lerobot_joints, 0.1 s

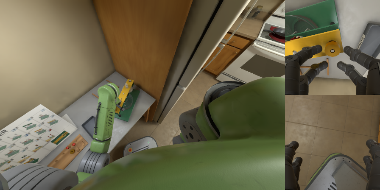R joints 0 -13 -13 19 133 26 83, -172 -260 566, -40 -25 -88, -64 76 8, 126, tips 18 -74 147, 18 74 147, -18 74 147, -18 -74 147. L joints -29 -36 75 80 106 148 89, 406 81 1043, 19 15 -97, -59 80 1, 41, tips 18 29 146, 18 -28 147, -18 -16 147, -18 18 147. Torso joints 831. Base. Head -20 60. Camera 93 -23 1661, 47 -17 -87, -34 -94 0
{"right_j1.pos": 0.0, "right_j2.pos": -13.4, "right_j3.pos": -12.5, "right_j4.pos": 19.2, "right_j5.pos": 133.4, "right_j6.pos": 26.4, "right_j7.pos": 82.7, "right_grip.pos": 100, "right_thumb_x.pos": 18.4, "right_thumb_y.pos": -73.9, "right_thumb_z.pos": 146.7, "right_index_x.pos": 18.4, "right_index_y.pos": 73.7, "right_index_z.pos": 146.7, "right_middle_x.pos": -18.4, "right_middle_y.pos": 73.7, "right_middle_z.pos": 146.7, "right_ring_x.pos": -18.4, "right_ring_y.pos": -73.7, "right_ring_z.pos": 146.7, "left_j1.pos": -28.7, "left_j2.pos": -36.2, "left_j3.pos": 74.6, "left_j4.pos": 80.3, "left_j5.pos": 105.9, "left_j6.pos": 148.2, "left_j7.pos": 88.8, "left_grip.pos": 32, "left_thumb_x.pos": 17.8, "left_thumb_y.pos": 28.6, "left_thumb_z.pos": 146.3, "left_index_x.pos": 18.4, "left_index_y.pos": -27.9, "left_index_z.pos": 146.7, "left_middle_x.pos": -18.4, "left_middle_y.pos": -16.5, "left_middle_z.pos": 146.6, "left_ring_x.pos": -18.4, "left_ring_y.pos": 17.7, "left_ring_z.pos": 146.6, "t1.pos": 830.7, "forward.pos": 0.0, "left.pos": 0.0, "turn_left.pos": 0.0, "pan.pos": -20.0, "tilt.pos": 60.1}

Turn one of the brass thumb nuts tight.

{"right_j1.pos": 0.0, "right_j2.pos": -13.4, "right_j3.pos": -12.5, "right_j4.pos": 19.2, "right_j5.pos": 133.4, "right_j6.pos": 26.4, "right_j7.pos": 82.7, "right_grip.pos": 100, "right_thumb_x.pos": 18.4, "right_thumb_y.pos": -73.8, "right_thumb_z.pos": 146.7, "right_index_x.pos": 18.4, "right_index_y.pos": 73.6, "right_index_z.pos": 146.7, "right_middle_x.pos": -18.4, "right_middle_y.pos": 73.6, "right_middle_z.pos": 146.7, "right_ring_x.pos": -18.4, "right_ring_y.pos": -73.6, "right_ring_z.pos": 146.7, "left_j1.pos": -28.7, "left_j2.pos": -36.2, "left_j3.pos": 74.6, "left_j4.pos": 80.4, "left_j5.pos": 105.9, "left_j6.pos": 148.2, "left_j7.pos": 88.8, "left_grip.pos": 33, "left_thumb_x.pos": 18.8, "left_thumb_y.pos": 28.7, "left_thumb_z.pos": 146.3, "left_index_x.pos": 18.4, "left_index_y.pos": -27.9, "left_index_z.pos": 145.7, "left_middle_x.pos": -18.4, "left_middle_y.pos": -27.2, "left_middle_z.pos": 147.0, "left_ring_x.pos": -18.4, "left_ring_y.pos": 27.0, "left_ring_z.pos": 146.3, "t1.pos": 830.6, "forward.pos": 0.1, "left.pos": -0.1, "turn_left.pos": 0.0, "pan.pos": -19.9, "tilt.pos": 60.0}
